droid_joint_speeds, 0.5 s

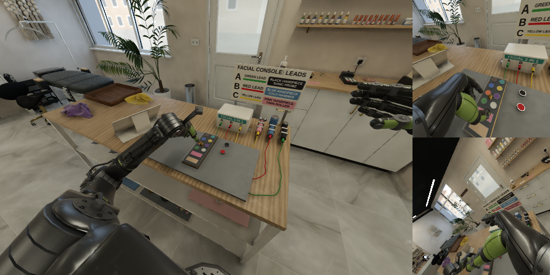R joints 49 29 -1 125 -104 71 -96, 429 -95 462, -2 99 -10, 99 4 10, 96, tips 15 -12 123, 21 106 124, 4 106 125, -13 107 122, -28 104 102. L joints 23 50 -10 123 29 -90 85, 504 333 154, 38 -31 -87, -66 -75 -2, 25, tips 15 -19 124, 16 -74 125, 6 -43 74, -10 -41 64, -22 -40 58. Torso joints 443. Base. Camera 96 43 571, 66 38 -65, 50 -87 0

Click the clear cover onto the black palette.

[0.00, 0.00, 0.00, -0.01, 0.00, 0.00, 0.00, 0.00, 0.000, 0.000, 0.000, 0.000, 0.000, 0.000, 0.000, 0.000, 0.000, 0.000, 0.000, 0.000, 0.000, 0.000, 0.000, -0.11, 0.09, 0.10, 0.25, 0.09, -0.13, 0.11, 0.74, 0.000, 0.000, 0.000, 0.000, 0.000, 0.000, 0.000, 0.000, 0.000, 0.000, 0.001, 0.002, 0.001, 0.003, 0.005, -0.001, 0.000, 0.000, 0.000]
